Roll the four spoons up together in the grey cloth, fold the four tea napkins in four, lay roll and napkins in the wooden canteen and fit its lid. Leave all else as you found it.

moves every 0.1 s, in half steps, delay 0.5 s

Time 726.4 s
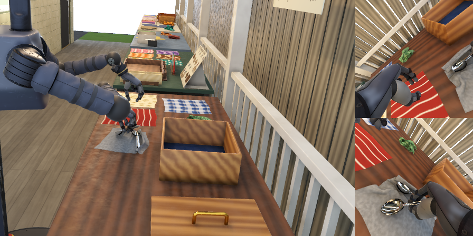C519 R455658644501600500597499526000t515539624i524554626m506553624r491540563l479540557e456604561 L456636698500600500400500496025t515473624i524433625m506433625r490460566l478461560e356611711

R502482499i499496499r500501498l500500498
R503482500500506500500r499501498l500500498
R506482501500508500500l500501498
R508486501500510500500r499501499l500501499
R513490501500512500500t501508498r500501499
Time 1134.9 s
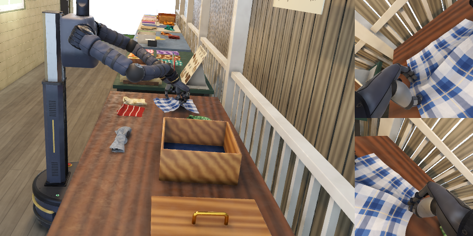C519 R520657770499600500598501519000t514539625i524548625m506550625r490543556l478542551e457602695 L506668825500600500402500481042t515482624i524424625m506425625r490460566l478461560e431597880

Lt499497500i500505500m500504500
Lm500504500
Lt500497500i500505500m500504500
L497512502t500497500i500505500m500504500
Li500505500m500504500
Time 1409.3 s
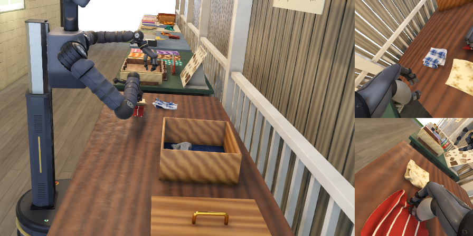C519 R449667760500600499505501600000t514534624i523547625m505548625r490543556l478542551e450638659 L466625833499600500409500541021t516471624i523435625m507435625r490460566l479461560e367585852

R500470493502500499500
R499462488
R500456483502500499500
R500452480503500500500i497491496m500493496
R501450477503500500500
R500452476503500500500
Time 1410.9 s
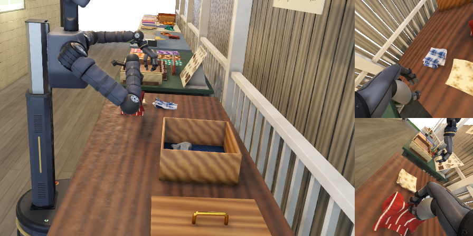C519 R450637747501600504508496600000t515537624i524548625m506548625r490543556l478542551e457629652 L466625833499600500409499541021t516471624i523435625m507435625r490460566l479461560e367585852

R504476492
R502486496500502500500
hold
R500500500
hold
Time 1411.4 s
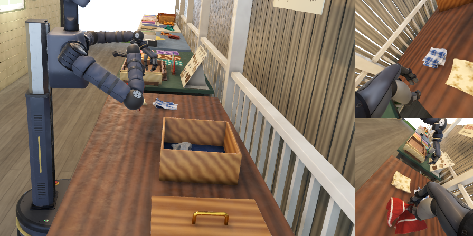C519 R452625744501600506513494599000t515537624i524548625m506548625r490543556l478542551e461623652 L466625833499600500409499541021t516471624i523435625m507435625r490460566l479461560e367585852

hold
hold
hold
hold
hold
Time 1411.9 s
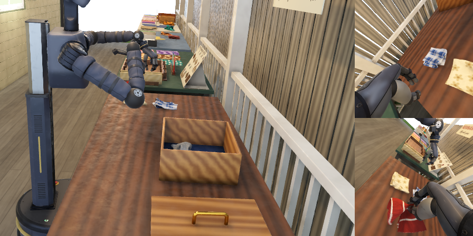C519 R452622743502600506514494599000t515537624i524548625m506548625r490543556l478542551e462622652 L466625833499600500409499541021t516471624i523435625m507435625r490460566l479461560e367585852

hold
hold
hold
hold
hold
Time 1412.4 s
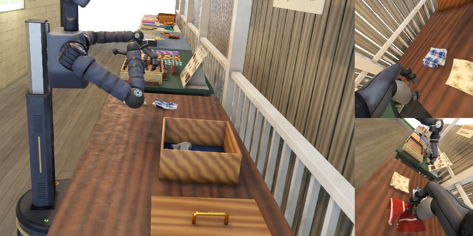C519 R453622743502600506514494599000t515537624i524548625m506548625r490543556l478542551e462622652 L466625833499600500409499541021t516471624i523435625m507435625r490460566l479461560e367585852

hold
hold
hold
hold
R508498494500508500500
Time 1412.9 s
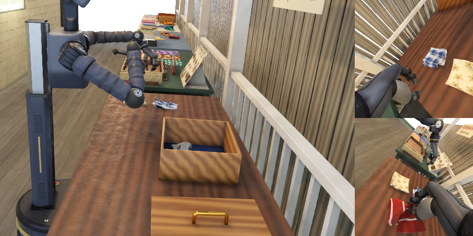C519 R453622743502600506514494599000t515537624i524548625m506548625r490543556l478542551e462622652 L466625833499600500409499541021t516471624i523435625m507435625r490460566l479461560e367585852

R520496486498516501500
R526494479498522501500
R531492478498526501500
R534492476498530501500
R536492474498532501500
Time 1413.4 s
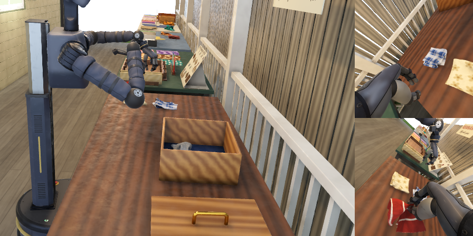C519 R453622743502600506515494599000t515537624i524548625m506548625r490543556l478542551e462622652 L466625833499600500409499541021t516471624i523435625m507435625r490460566l479461560e367585852

R535490473498530501500
R536490472498530501500
R537492473498532501500
R536492474498532501500
R536492474497530502500
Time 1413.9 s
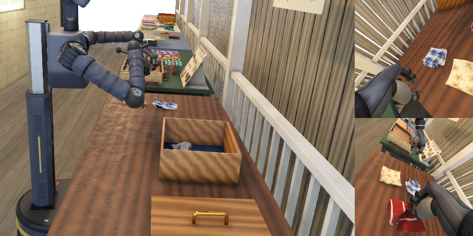C519 R461621737501600504538495592000t515537624i524548625m506548625r490543556l478542551e462620648 L466625833499600500409499541021t516471624i523435625m507435625r490460566l479461560e367585852

R536492474497530502500
R536492474497532500500e508476484
R537494473497532500500e510466476
R536494472498532501500e510462473
R536494474500532500500e508464477
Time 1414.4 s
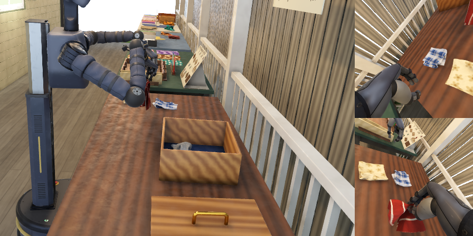C519 R471618729501600503564497577000t515537624i524548625m506548625r490543556l478542551e463618644 L466625833499600500409499541021t516471624i523435625m507435625r490460566l479461560e367585852

R536496474498530501500e506474484
R537498473498530501500e504474485
R537498473500532500500e504468482
R535498473499532498500e506464481
R535498473499530498500e504466482
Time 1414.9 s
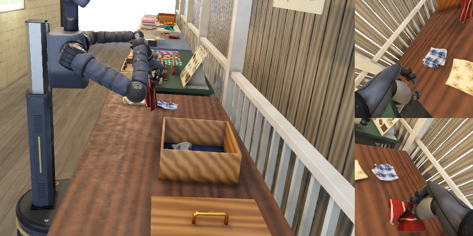C519 R481616722500600501584499554000t516537624i524549625m506548625r490543556l478542551e465610639 L466625833499600500409499541021t516471624i523435625m507435625r490460566l479461560e367585852

R536498474500530500500e503466488
R537500473500532500500e503466488
R536500472500532500500e503476493
R536498472500532500500e502478496
R536500474500532500500e503474498
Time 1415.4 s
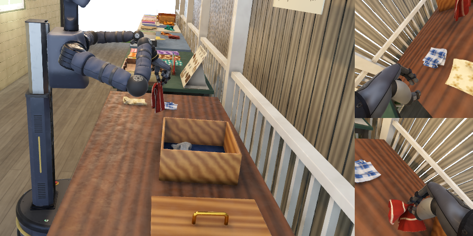C519 R491616714500600500596500526000t516537624i524549625m506548625r490543556l478542551e466602634 L466625833499600500409499541021t516471624i523435625m507435625r490460566l479461560e367585852

R536500474500530500500e503470498
R535500473500530500500e503464498
R535500473499532498500e504466502
R535500473499532498500e503470505
R536498474500530500500e503466505
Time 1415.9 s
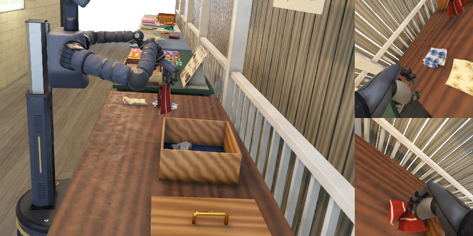C519 R502616707500600500600500496000t516537624i524549625m506548625r490543556l478542551e467594631 L466625833499600500409500541021t516471624i523435625m507435625r490460566l479461560e367585852

R536500474500530500500e503466505
R535500473500532500500e500472507
R535500473500532500500e503476510 Le500496500
R535502473500530500500e504486512
R536502472500530500500e503484510
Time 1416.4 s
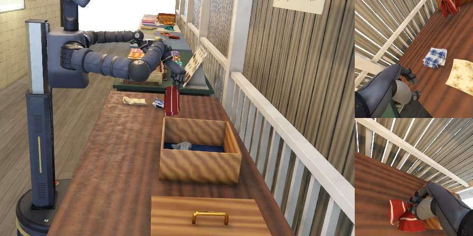C519 R512616699500600500594500466000t516537624i524549625m506548625r490543556l478542551e468585631 L466625833499600500409500541021t516471624i523435625m507435625r490460566l479461560e367585852

R535502470501532502500e503478515
R533502471503532500500e503484515 Le500498500
R532500472503530500500e504484517
R532502469501530502500e503486515
R532504469501532502500e504492519
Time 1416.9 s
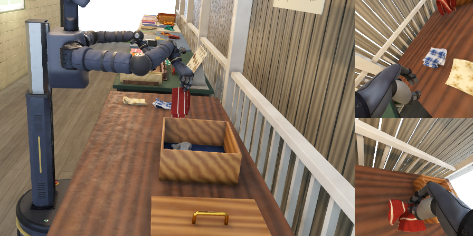C519 R522616691500600500580501440000t516537624i524549625m506548625r490543556l478542551e469578633 L466625833499600500409499541021t516471624i523435625m507435625r490460566l479461560e367585852

R532506469503532500500
R532504469503530500500
R532504469503530500500
R531506468503532500500
R532506465503532500500
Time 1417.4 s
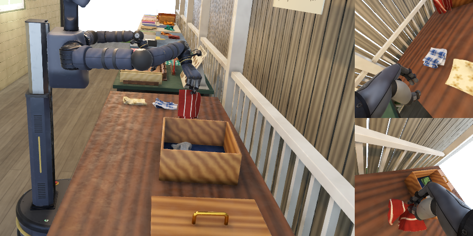C519 R531617683498600503558503419000t516537624i524549625m506548625r490543556l478542551e469574637 L466625833499600500409499541021t516471624i523435625m507435625r490460566l479461560e367584852

R531506461504530502500
R530506456506528501500
R527508449507526500500
R522508442508522501500
R514508443508514501500
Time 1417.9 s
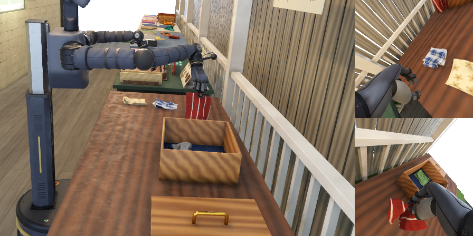C519 R540619674498600506531506405000t516537624i524549625m506548625r490543556l478542551e471574643 L466625833499600500409499541021t516471624i523435625m507435625r490460566l479461560e367585852

R506508449510506500500
R502506454510502500500
R499504461507500500500e497496468
R499504471504500499500
R500502480503500500500
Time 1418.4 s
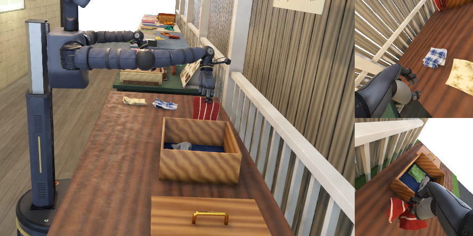C519 R547621661499599513507513401000t516537624i524549625m506548625r490543556l478542551e472576649 L466625833499600500409499541021t516471624i523435625m507435625r490460566l479461560e367585852

R500502490
hold
hold
hold
hold
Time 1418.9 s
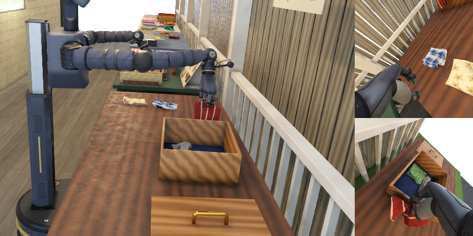C519 R548622651499598520505520402000t516537624i524549625m506548625r490543556l478542551e471576641 L466625833499600500409499541021t516471624i523435625m507435625r490460566l479461560e367584852

hold
hold
hold
hold
hold
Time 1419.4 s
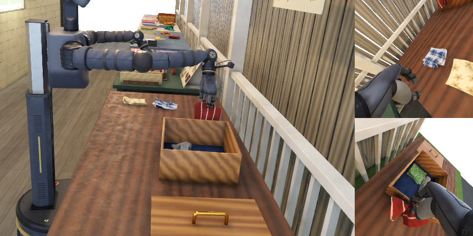C519 R548622650498598520505520402000t516537624i524549625m506548625r490543556l478542551e470576640 L466625833499600500409499541021t516471624i523435625m507435625r490460566l479461560e367585852

hold
R501502494503500500500
R499504488504500499500
R499506481504500499500
R500508480507500500500
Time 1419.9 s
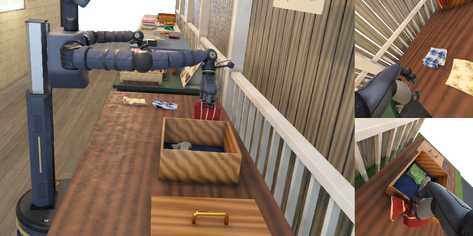C519 R548622650498598520505520402000t516537624i524549625m506548625r490543556l478542551e470576640 L466625833499600500409499541021t516471624i523435625m507435625r490460566l479461560e367585852

R499510478507500500500
R501510477507500500500
R501510477507498500500
R500510476506500501500
R498510477506500501500
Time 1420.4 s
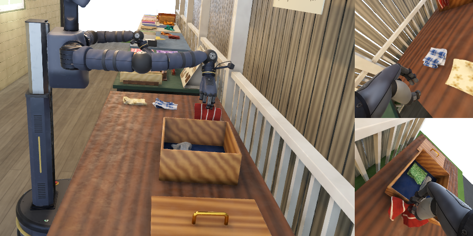C519 R548623647499597523505523403000t516537624i524549625m506548625r490543556l478542551e470577638 L466625833499600500409499541021t516471624i523435625m507435625r490460566l479461560e367585852

R499512478504500499500
R501512477504500499500
R502512479
R499512478
R499512478503500500500
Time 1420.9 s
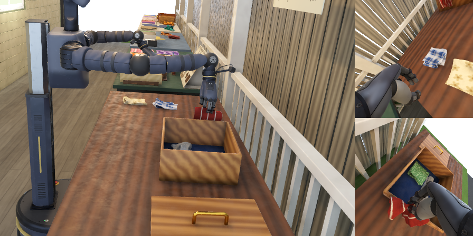C519 R548626641498595530505530405000t516537624i524549625m506548625r490543556l478542551e469578633 L466625833499600500409499541021t516471624i523435625m507435625r490460566l479461560e367585852

R501512477
R499512478
R499512481
R500510483502500499500
R502508486
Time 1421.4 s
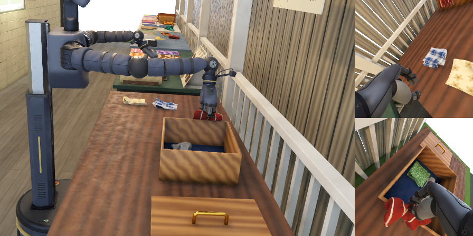C519 R548629636498595532505532405000t516537624i524549625m506548625r490543556l478542551e468580630 L466625833499600500409499541021t516471624i523435625m507435625r490460566l479461560e367585852

R500506490
R499504496
hold
R499498498501500502500
hold
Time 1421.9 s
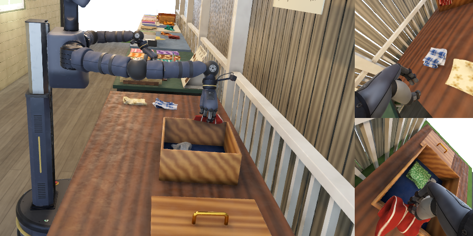C519 R548633630499594534506534406000t516537624i524549625m506548625r490543556l478542551e467582628 L466625833499600500409499541021t516471624i523435625m507435625r490460566l479461560e367585852

R500500500
hold
R500500500
hold
hold
